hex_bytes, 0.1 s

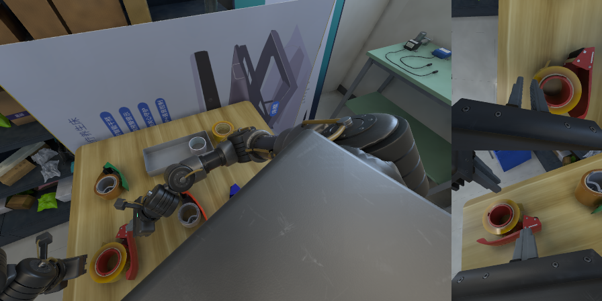R -320 644 138, -68 70 -19, -27 0 96, 0. L -456 653 38, -22 95 24, 96 17 22, 15. Base. Camera 757, 0 82 57, 100 0 0

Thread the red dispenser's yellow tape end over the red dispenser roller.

7EC79687977A84087BFF5800800800800800800DD0800800800
